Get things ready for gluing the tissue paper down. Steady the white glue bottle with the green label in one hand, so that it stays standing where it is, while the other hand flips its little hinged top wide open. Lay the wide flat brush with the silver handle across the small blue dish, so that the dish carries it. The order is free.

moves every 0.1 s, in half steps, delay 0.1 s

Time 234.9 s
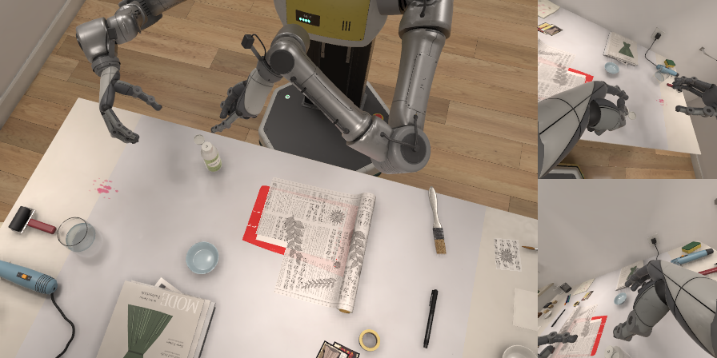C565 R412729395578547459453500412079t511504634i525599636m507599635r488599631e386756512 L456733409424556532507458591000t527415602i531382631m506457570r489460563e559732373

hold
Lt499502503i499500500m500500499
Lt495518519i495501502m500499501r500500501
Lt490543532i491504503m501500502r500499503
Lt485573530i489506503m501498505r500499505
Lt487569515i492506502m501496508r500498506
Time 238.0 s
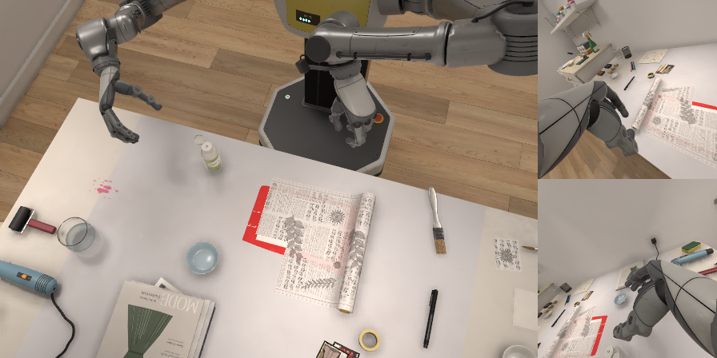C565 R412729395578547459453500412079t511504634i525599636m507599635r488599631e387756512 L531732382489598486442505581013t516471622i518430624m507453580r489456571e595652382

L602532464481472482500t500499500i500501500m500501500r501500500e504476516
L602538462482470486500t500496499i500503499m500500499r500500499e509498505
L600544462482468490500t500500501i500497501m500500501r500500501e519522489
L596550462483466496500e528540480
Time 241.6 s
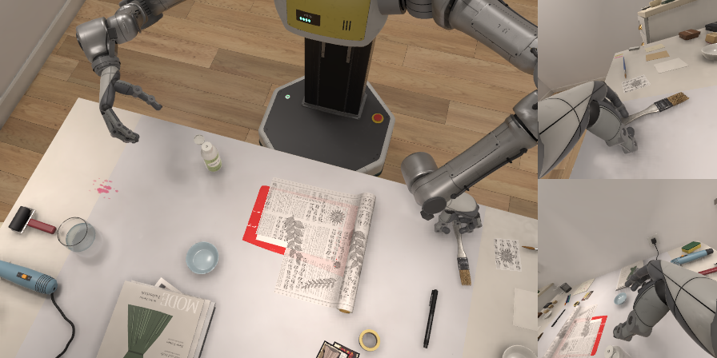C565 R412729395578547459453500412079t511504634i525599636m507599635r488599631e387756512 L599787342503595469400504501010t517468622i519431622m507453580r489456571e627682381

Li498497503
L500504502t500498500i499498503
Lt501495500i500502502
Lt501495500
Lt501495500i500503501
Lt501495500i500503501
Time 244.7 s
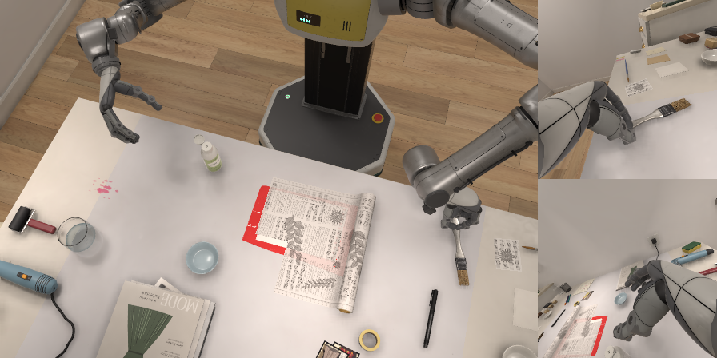C565 R412728395578547459453500412079t511504634i525599636m507599635r488599631e386756512 L598781344503595469400503501000t519456622i520445622m507452568r489454561e628678383

L501476510t501490496
L501492504t501490496
Lt501492497i501505498m500499499r500499499
Lt501498499i500499500
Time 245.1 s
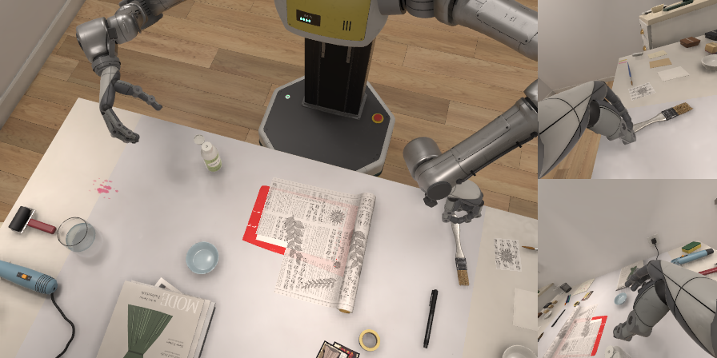C565 R412728395578547459453500412079t511504634i525599636m507599635r488599631e387756512 L598777346503595469400503501000t519456622i520445622m507452568r489454560e630675385

L502498502m500500502r500501502
Lm500501504r500502504
L504500497502500500500t500500499i500499500m500501504r500502504
L505506491504500499500t499506500i499494501r500501505
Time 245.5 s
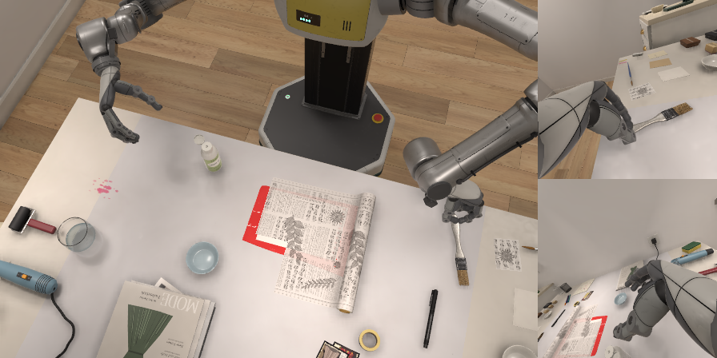C565 R412728395578547459453500412079t511504634i525599636m507599635r488599631e387756512 L598777346503595470400503501000t519456622i520443623m507452570r489455562e630675385

L508510483508502499500t498512500i498488501m500502505r500502507
L511514474512502500500t498513500i498487501m500500504r500502507
L510518470516502500500t499508500i499492500m500500507r500501505
L512520470516502500500m500500506
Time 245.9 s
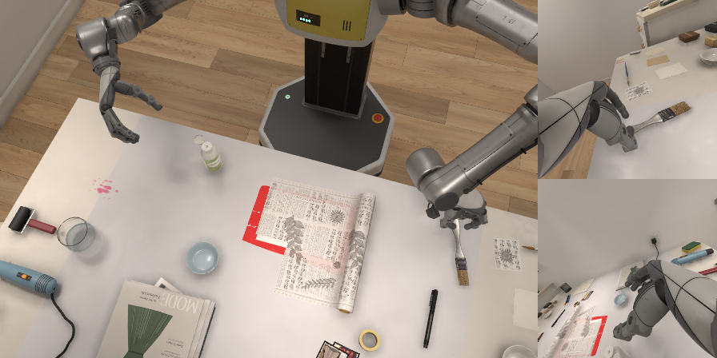C565 R412728395578547459453500412079t511504634i525599636m507599635r488599631e387756512 L600779342503597476400503502010t517468622i518430624m507453575r489457570e630677385

L509522477512502500500
L506522485506502501500i500501500
L503520494
L502516500
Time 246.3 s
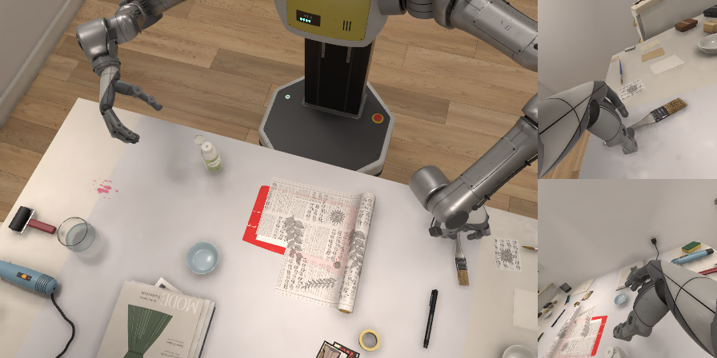C565 R412728395578547459453500412079t511504634i525599636m507599635r488599631e387756512 L602784338503599484400503503011t516469622i518429624m507453580r489457571e628680383

L502514502
L502514502500500500500
L500510502
L500504502
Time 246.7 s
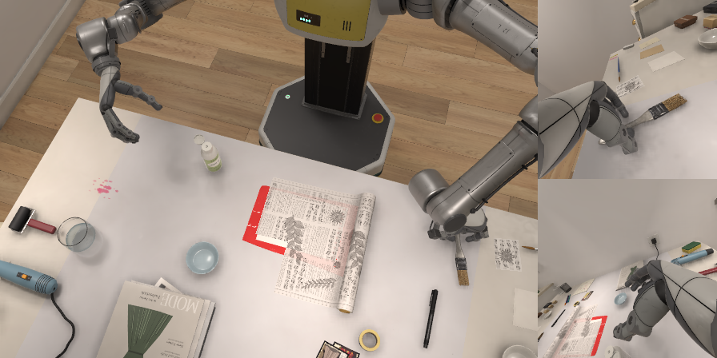C565 R412728395578547459453500412079t511504634i525599636m507599635r488599631e387756512 L602788337503599484400503504011t516469622i518430624m507453580r489457571e627682381

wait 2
L500500502
L498502500t500498500i500502500
Lt501495500i500505500
hold
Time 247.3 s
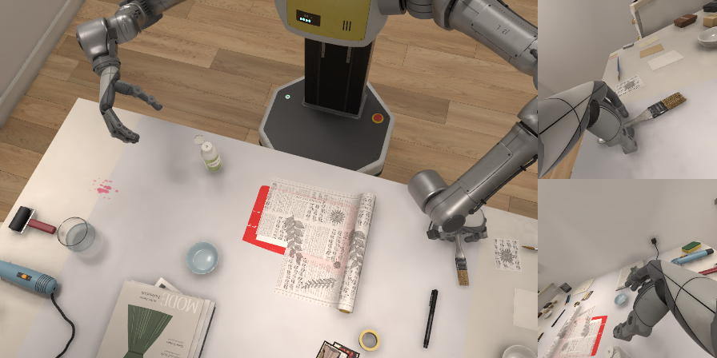C565 R412728395578547459453500412079t511504634i525599636m507599635r488599631e387756512 L601788337503599484400503504009t517468622i518431624m507453580r489457571e626682381

Lt501496500i501505500
Lt501496500i501505500
Lt501496500
Lt501496500i500504500
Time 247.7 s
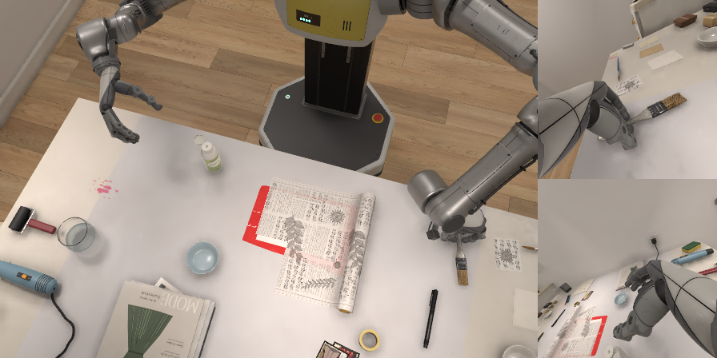C565 R412728395578547459453500412079t511504634i525599636m507599635r488599631e387756512 L601788337503599484400503504001t518462622i519437624m507453580r489457571e626682381

L500500502t500499500i500501500
Lt500497499i500504498m500500498r500500498
Lm500500497r500500497
Lt500496499i501505498m500500496r500500497
Lt500496499m500500497r500500497
Lt500496499m500500497r500499498
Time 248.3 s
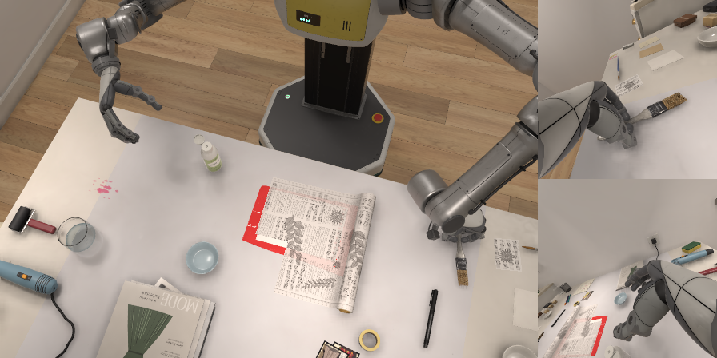C565 R412728395578547459453500412079t511504634i525599636m507599635r488599631e387756512 L601788337503599484400503504000t518461622i519438623m507453577r489457569e626682381

Lt500496499r500499498
hold
L502498502
L502492502
L501482504
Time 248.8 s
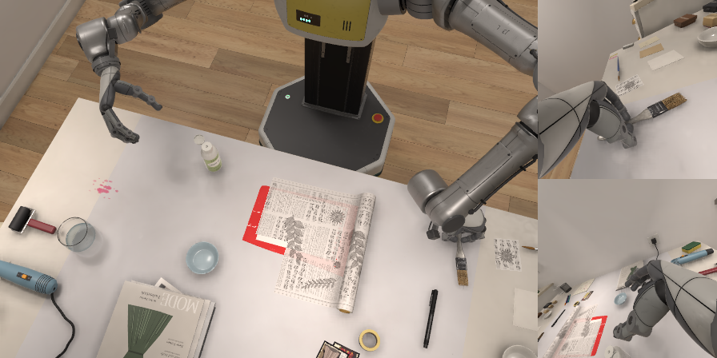C565 R412728395578547459453500412079t511504634i525599636m507599635r488599631e387756512 L601788338503599484400503504000t518461622i519439623m507453574r489456566e626682381

L499468508
L498458514
L499454518t500495498i500505498m500499499r500499499
L498458516t500494498m500499498r500499498
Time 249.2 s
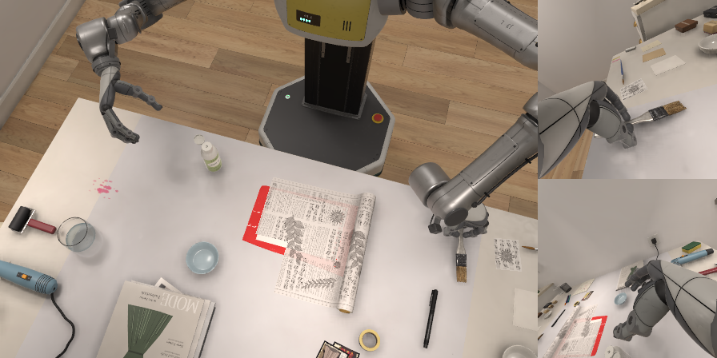C565 R412728395578547459453500412079t511504634i525599636m507599635r488599631e387756512 L601781339503599484400503504000t518461622i519439623m507453574r489456566e628679383

L501474510t500493497i501506497m500499497r500499498
Lt500492497i501507497r500500498e492492499
Lt500492497i501508497m500500497r500499498
Lt500495498i501505498m500500497r500499497
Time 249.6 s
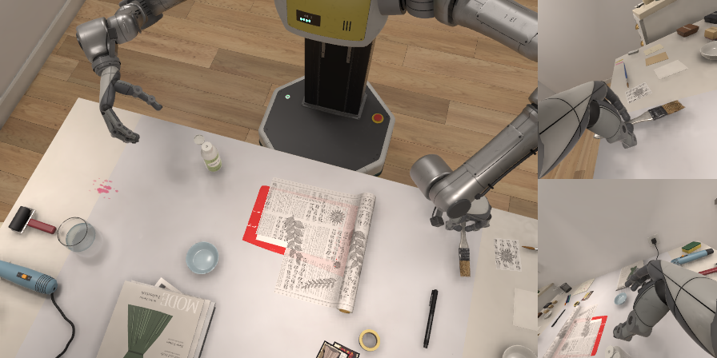C565 R412728395578547459453500412079t511504634i525599636m507599635r488599631e386756512 L601777341503599484400503504000t518461622i519439623m507452571r489455564e630676385

L496498503t500496499i501504499m500500498r500499498
L478492503496506499500i501504498
L456484500490514499500m500500501r500501501
L427476498486520500500t500496498
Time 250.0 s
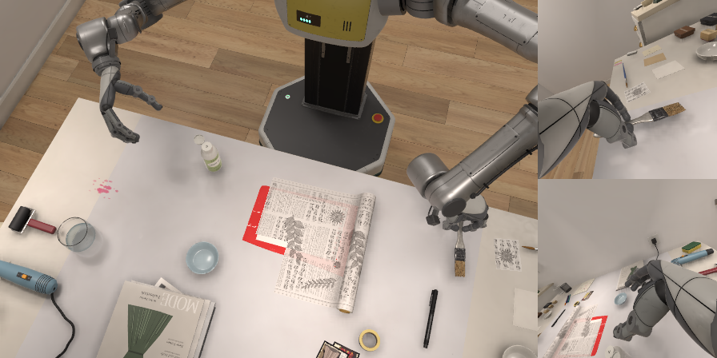C565 R413728395578547459453500412079t511504634i525599636m507599635r488599631e386756512 L598776341503598482400504507000t518461622i519439624m507452569r489454561e629675385

L409474499484524502500
L396474496486528502500
L395478497488530502500
L392480495490530503500e432488475
